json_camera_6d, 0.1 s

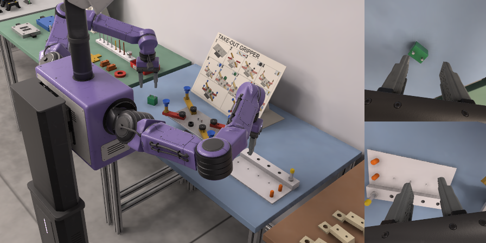R 211 91 1557, -2 82 57, -89 -27 36, 42. L -148 -163 1995, -1 83 55, -100 -1 0, 52. Base. Camera 1938, 1 -83 -56
{"right": {"position": [0.211, 0.091, 1.557], "rotation": [-0.448, 0.501, -0.741, -0.894, -0.270, 0.358], "gripper": 0.042}, "left": {"position": [-0.148, -0.163, 1.995], "rotation": [-0.004, 0.555, -0.832, -1.000, -0.013, -0.003], "gripper": 0.052}, "base": [0.000, 0.000, 0.000]}

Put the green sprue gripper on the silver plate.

{"right": {"position": [0.229, 0.118, 1.553], "rotation": [-0.450, 0.493, -0.745, -0.893, -0.263, 0.365], "gripper": 0.042}, "left": {"position": [-0.136, -0.150, 2.012], "rotation": [-0.394, 0.507, -0.767, -0.919, -0.223, 0.325], "gripper": 0.052}, "base": [0.000, 0.000, 0.000]}
